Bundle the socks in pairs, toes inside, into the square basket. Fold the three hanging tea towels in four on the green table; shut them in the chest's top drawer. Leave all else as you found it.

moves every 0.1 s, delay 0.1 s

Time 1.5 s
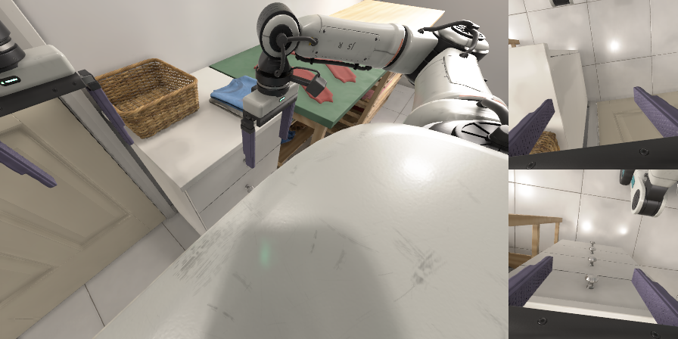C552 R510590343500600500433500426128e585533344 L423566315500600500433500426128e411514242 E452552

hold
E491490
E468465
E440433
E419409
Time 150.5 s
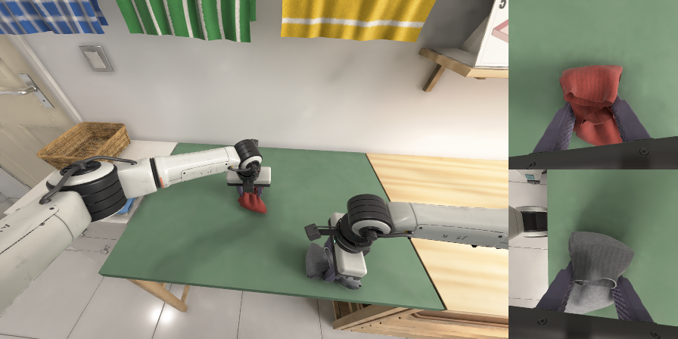C545 R551638299500600501517499599051e620553275 L498637361501596528600500496052e433558304 E500545

R500500500500500500490 L500500500500500500490
R500500500500500500497 L500501500500500500496
hold
hold
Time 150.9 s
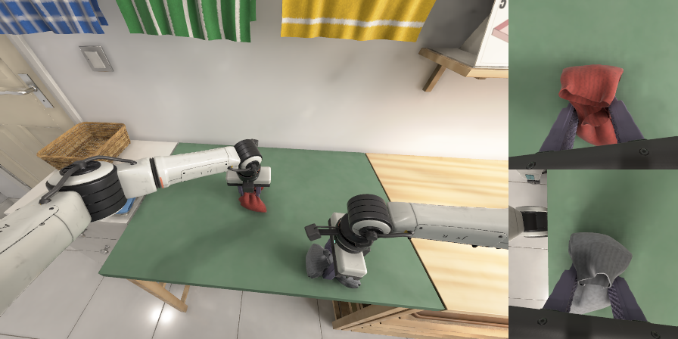C545 R551638299500600501517499599039e620553275 L497637361501596528600500496042e433558304 E500545

hold
hold
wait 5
R500500501500500500494 L500500500499500500494
hold
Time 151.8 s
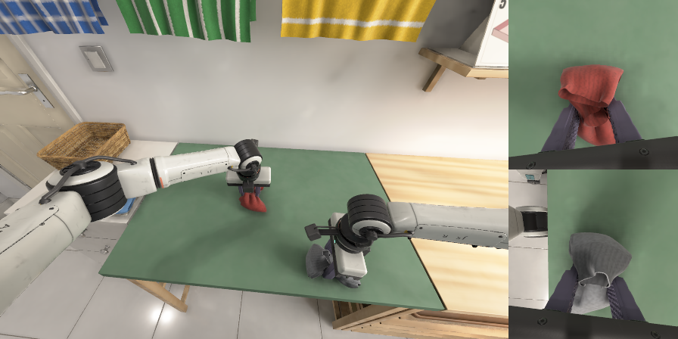C545 R551638299500600500517500599039e620553275 L497637361501596527600500496039e433558304 E500545

hold
hold
R500500500500500500494 L500501501500500500494
hold
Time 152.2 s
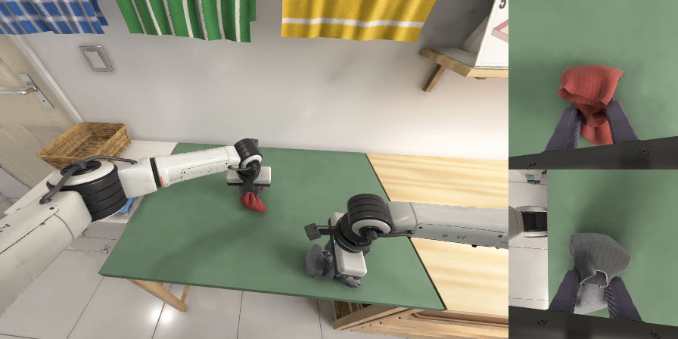C545 R551638299500600500517500599029e620553275 L498637361501596527600500496029e434558304 E500545

hold
R500501500
R500501500500500500494 L500501500501500500494
hold
hold
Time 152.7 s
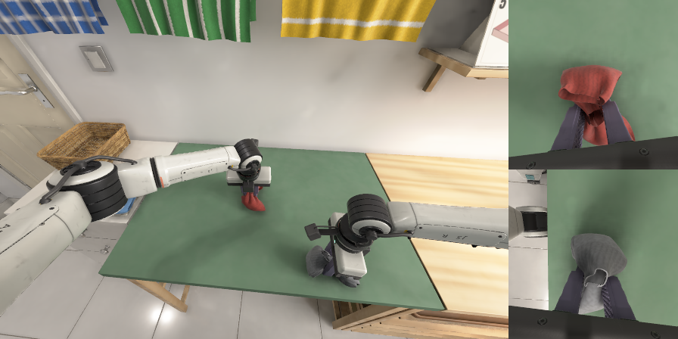C545 R551638299500600500517500599025e620553275 L498637361501596528600500496025e433558304 E500545

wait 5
R500497500 L499497499
R500490500 L499490498
R500484501 L500484498
R500482500 L500482498e497489503
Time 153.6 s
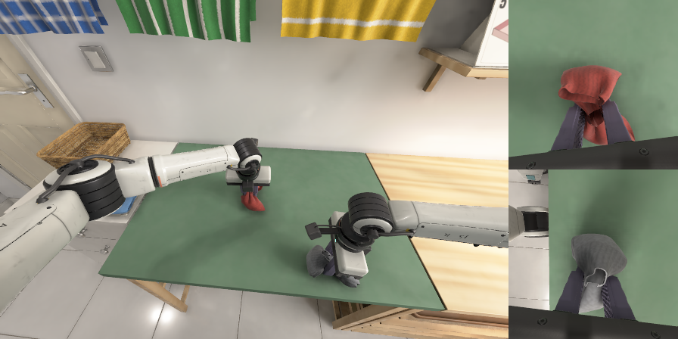C545 R551635299500600501517499599025e621551275 L497634360502596528600500496024e432556304 E500545

R500483500499500500500 L500483498499500501500e499487503
R500483500 L500484497
R500484500 L500483497
R500484500 L499483497
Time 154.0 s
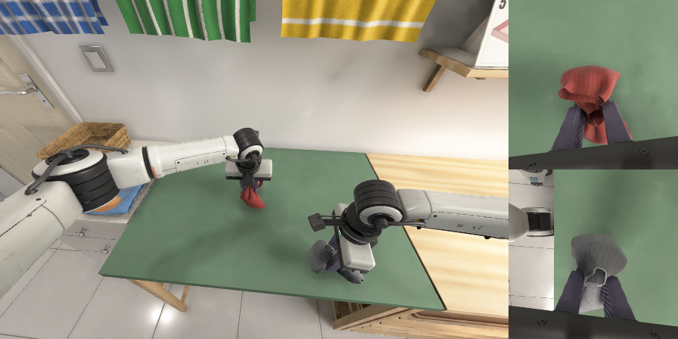C545 R551627299500600500516500599025e621548275 L497626359501596527600501496024e431552305 E500545

R500487500 L500487498
R500494500 L500494499
hold
hold
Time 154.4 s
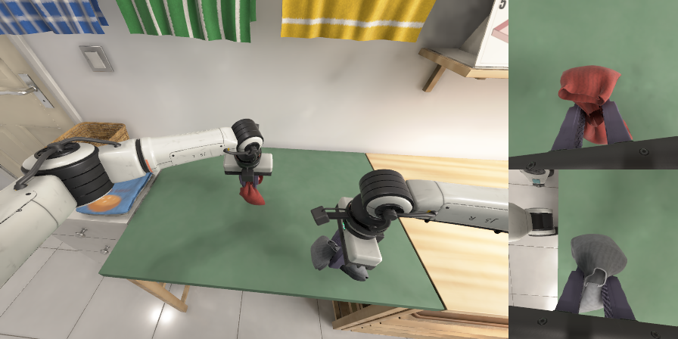C545 R551623299500600500517500599025e622547275 L497622358501596527600501496024e430550305 E500545

hold
hold
R503495502500503500500 L492495495
R506489505501506500497 L482489489500500499497
R507484506501508500500 L475485485499500499500
